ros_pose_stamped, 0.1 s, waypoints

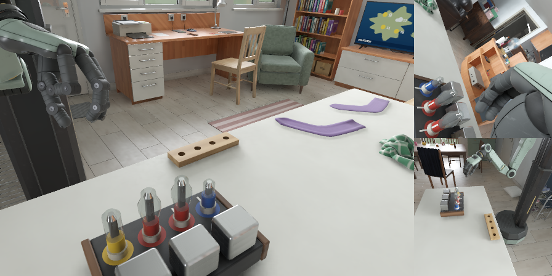R 600 184 284, 42 6 -90, 51 81 29, 43, tips 20 25 148, 30 87 150, 8 87 150, -13 49 79. Camera 1057 199 479, -77 39 -50, 43 90 4
pose: {position: {x: 0.5998, y: 0.1838, z: 0.2839}, orientation: {x: 0.296, y: 0.930, z: 0.094, w: 0.197}}
gripper: {position: 0.0431}
thumb: {thumb_x: 0.0198, thumb_y: 0.0252, thumb_z: 0.1483}
index: {index_x: 0.0304, index_y: 0.0874, index_z: 0.1497}
middle: {middle_x: 0.0083, middle_y: 0.0873, middle_z: 0.1498}
ring: {ring_x: -0.0135, ring_y: 0.0485, ring_z: 0.0795}

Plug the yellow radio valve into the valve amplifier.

pose: {position: {x: 0.5921, y: 0.1827, z: 0.2882}, orientation: {x: 0.294, y: 0.932, z: 0.092, w: 0.193}}
gripper: {position: 0.0443}
thumb: {thumb_x: 0.0199, thumb_y: 0.0252, thumb_z: 0.1483}
index: {index_x: 0.0314, index_y: 0.0869, index_z: 0.1497}
middle: {middle_x: 0.0083, middle_y: 0.0875, middle_z: 0.1498}
ring: {ring_x: -0.0134, ring_y: 0.0485, ring_z: 0.0795}
